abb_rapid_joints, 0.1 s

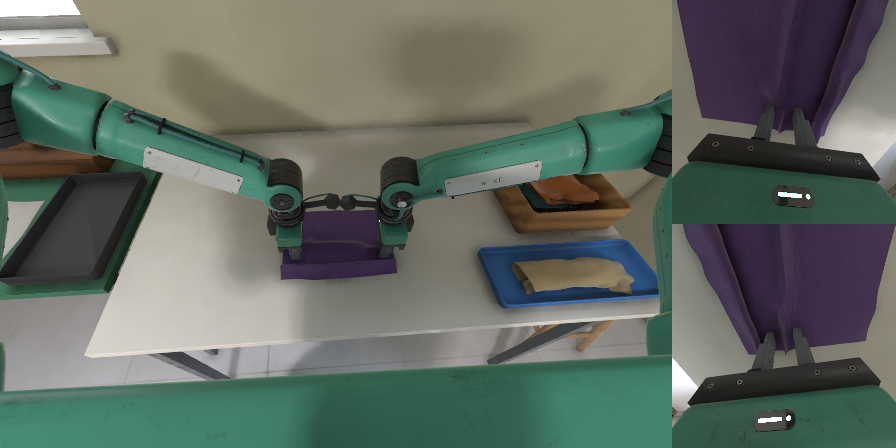R joints 94 36 -116 117 -98 67 -8, 475 -133 14, 0 1 -100, 100 0 0, 27. L joints 102 22 -124 112 89 -58 -3, 480 72 13, 0 0 -100, -100 0 0, 28. Torso joints 569. Head -3 53. Camera 127 -4 572, 60 -3 -80, -5 -100 0
T_ROB_R: MoveAbsJ [94.1,35.9,-115.5,117.0,-98.0,67.4,-8.0], vmax, fine, tool0;
T_ROB_R: g_MoveTo 27.4;
T_ROB_L: MoveAbsJ [102.0,22.3,-124.3,112.3,89.4,-58.5,-3.0], vmax, fine, tool0;
T_ROB_L: g_MoveTo 27.6;
Set_torso [568.9];
Set_head [-2.8,52.9];

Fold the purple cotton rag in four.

T_ROB_R: MoveAbsJ [93.8,35.9,-115.7,116.7,-98.2,67.1,-8.1], vmax, fine, tool0;
T_ROB_R: g_MoveTo 27.2;
T_ROB_L: MoveAbsJ [101.6,22.2,-124.6,112.1,88.9,-58.1,-3.1], vmax, fine, tool0;
T_ROB_L: g_MoveTo 27.2;
Set_torso [568.1];
